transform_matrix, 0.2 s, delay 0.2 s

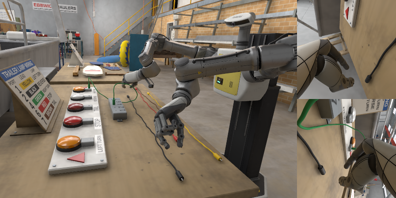R 671 -236 76, -1 -79 -61, 100 -2 2, 12, tips 15 31 134, 16 71 136, 7 47 80, -11 44 71. L 677 507 81, 1 77 -64, -100 -2 -4, 12, tips 15 -31 134, 17 -71 135, 7 -47 80, -11 -44 71. Base. Camera 909 984 370, -29 -91 -29, -96 28 5
right matrix: 0.031 0.999 -0.008 0.671 0.612 -0.025 -0.791 -0.236 -0.791 0.020 -0.612 0.076; gripper: 0.012; thumb: 0.015 0.031 0.134; index: 0.016 0.071 0.136; middle: 0.007 0.047 0.080; ring: -0.011 0.044 0.071
left matrix: 0.045 -0.999 0.007 0.677 -0.635 -0.023 0.772 0.507 -0.771 -0.039 -0.635 0.081; gripper: 0.012; thumb: 0.015 -0.031 0.134; index: 0.017 -0.071 0.135; middle: 0.007 -0.047 0.080; ring: -0.011 -0.044 0.071
base: 0.000 0.000 0.000

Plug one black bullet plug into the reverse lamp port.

right matrix: 0.010 1.000 -0.003 0.661 0.587 -0.009 -0.810 -0.228 -0.810 0.007 -0.587 0.058; index: 0.016 0.071 0.135
left matrix: 0.004 -1.000 0.012 0.669 -0.592 0.007 0.806 0.549 -0.806 -0.010 -0.592 0.058; index: 0.016 -0.070 0.135; middle: 0.006 -0.047 0.080
